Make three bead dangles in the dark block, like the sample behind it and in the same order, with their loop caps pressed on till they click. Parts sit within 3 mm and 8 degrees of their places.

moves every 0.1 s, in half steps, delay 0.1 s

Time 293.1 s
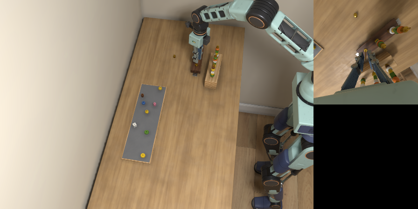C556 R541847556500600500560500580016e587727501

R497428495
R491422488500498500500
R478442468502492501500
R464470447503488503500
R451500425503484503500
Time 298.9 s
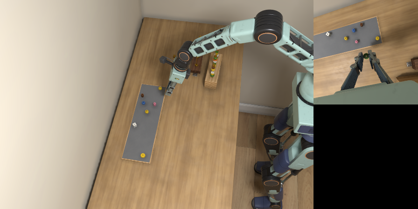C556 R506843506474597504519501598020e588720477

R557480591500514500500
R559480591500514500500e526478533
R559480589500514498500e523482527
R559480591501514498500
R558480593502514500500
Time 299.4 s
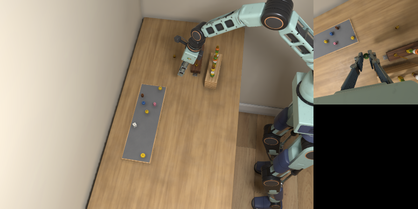C556 R521837530475597508532501595020e595714487

R557482589500514500500
R553486582500512498500
R546488569501512498500
R533492550502508500500
R520496530500504500500
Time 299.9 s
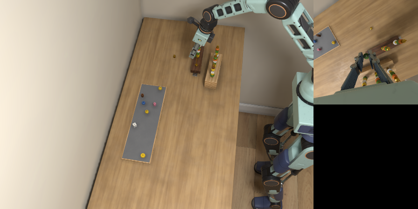C556 R536833553477597511543500590020e601711496

R510500514500502500500
R501500504
hold
R500500500
hold
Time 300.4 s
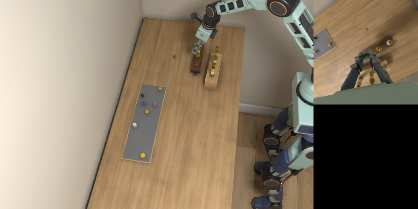C556 R539832557477597511545500589020e602711498

hold
R501502498
R503506497
R505508497
R506508499
R506508499
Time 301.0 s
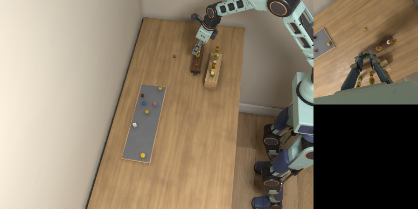C556 R539833556477597512545500589020e602711498

R504510499
R502510500
R500508500
R500508500
R500510500
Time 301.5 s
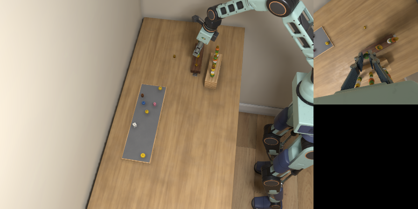C556 R540836556477597512545500589020e602711499

R500508500
R500504500
hold
hold
R500516500
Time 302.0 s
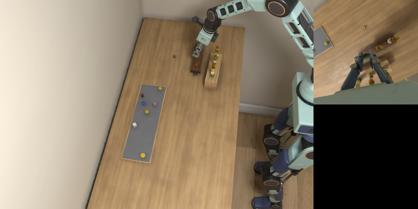C556 R540837556477597512545500589020e601712499

R500534500
R500550500
R500554500
R500554500
R500550500
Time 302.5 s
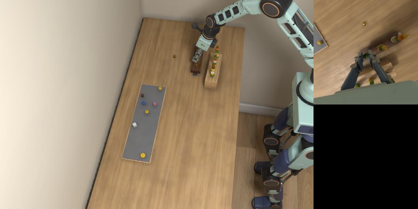C556 R540848556477597511545500589020e598716503

R500540500
R500526500
R500512498
hold
hold
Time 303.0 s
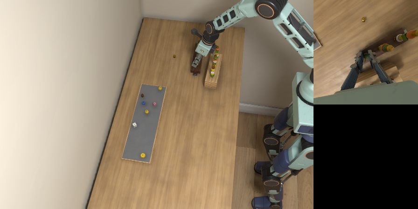C556 R540856556477597512545500589020e595721507

hold
R500500502500500500509
hold
R500500500
hold
hold
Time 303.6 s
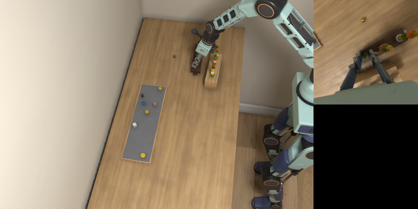C556 R540856556477597512545500589029e595721507

hold
R500476500
R500448500
R500418500
R497404497e526458457
R488410493e520466456
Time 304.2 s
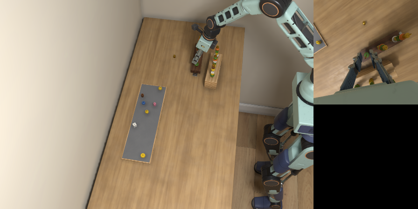C556 R540846556477597512545500589029e598716503

R475432481500498498500
R451470467499494496500
R429502453497492497497
R418530444497492497500
R416540440499492496500
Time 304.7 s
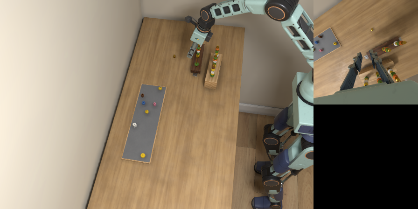C556 R530832549478597510542500591027e598713494

R417542440499492496500
R416544440497492497500
R416546442498490499500
R418544444500490498500
R425540446500492498500
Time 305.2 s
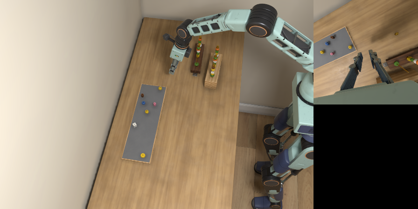C556 R508843534482598507534500594026e583728489

R435534454500494498500
R455524468498496500500
R470514478498496500500
R486506491
hold
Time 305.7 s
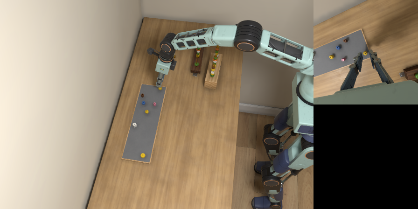C556 R493851523484599505529500596026e574742486

hold
R500500500
R500502500
R502514500
R503526497
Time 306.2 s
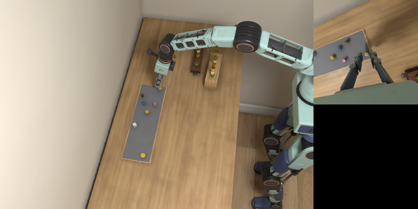C556 R492852523484599505529500596026e574742486

R501534498
R500536500
R500530500
R500520500
R502508500
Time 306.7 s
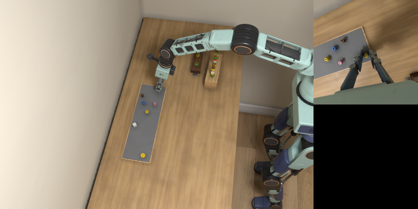C556 R492860522484599505529500596026e572747487

hold
R500500500
hold
R500500500500500500489
R500500502
hold
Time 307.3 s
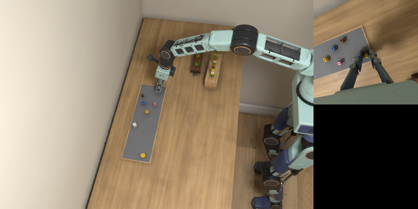C556 R492861522484599505529500596026e572747487

hold
hold
hold
R507478504500502500500
R517454512500506500500
R538440530500510500500
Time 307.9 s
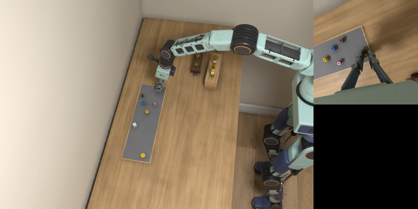C556 R493860523484599505529500596017e573746487

R561442547500516500500e533436500
R576446558500520500500
R581452561500522498500
R584454564500522498500
R583456562500522498500
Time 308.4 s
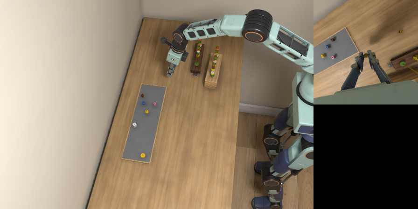C556 R509845535484598507543500590017e582729488

R583456562501522498500
R581460561501522498500
R576470558500522498500
R569480553500518498500
R551492539500514498500
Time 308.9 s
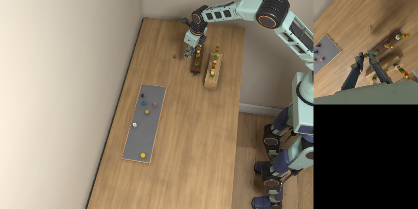C556 R531834551486598511561500579017e593717492

R533498525500510500500
R515500511
hold
R500500500501500498500
hold
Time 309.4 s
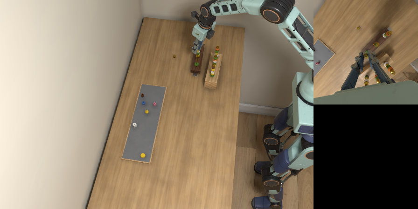C556 R539833557487598511567501575017e596714494

hold
R500502500
R501504498
R505506495
R505506495
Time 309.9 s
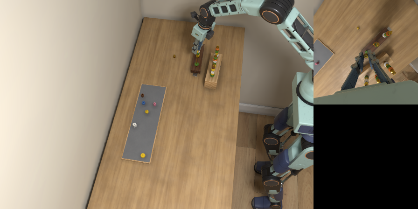C556 R539833557488599512567499574017e596715494

R503506497
R501508498
R501508498
R501508498
R500508500
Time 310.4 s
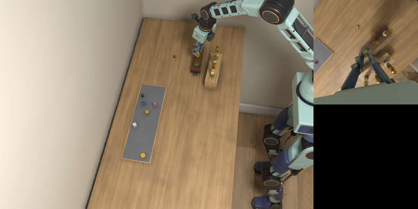C556 R540835556487598512567499574017e596715493

R500510500
R500510500
hold
hold
hold
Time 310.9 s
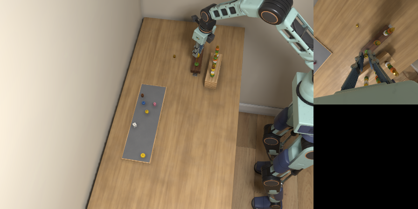C556 R540837556488599512567500574017e595716494

R500522500
R500544500
R500562502
R498562500
R500550500
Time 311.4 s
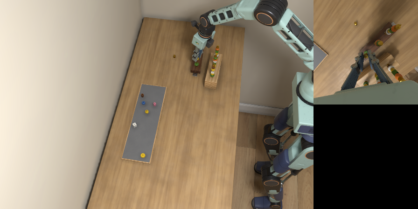C556 R540847556488599512567499575017e592719496

R500534500
R500518500
R500506500
hold
hold
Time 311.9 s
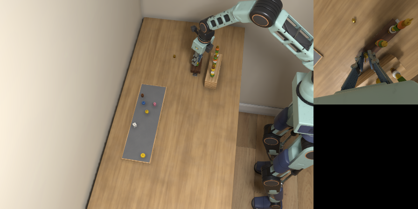C556 R540853556488599512567499575017e589723499

R500500500498500500508
hold
R500500500500500500500
hold
hold
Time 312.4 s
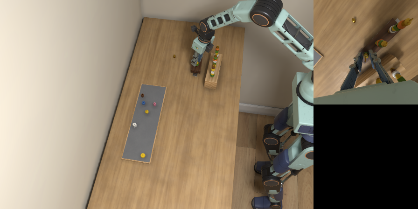C556 R540853556487599511567500575025e589723499

hold
R500476500e505490486
R500448500
R497422495500498500500
R489412488500494500500
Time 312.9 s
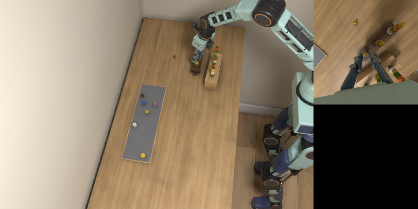C556 R540846556487599511567500575025e591721497

R473426472502488501500
R457452451503480503500
R441484434503472503500
R430506424503468505500
R427518419504468507500
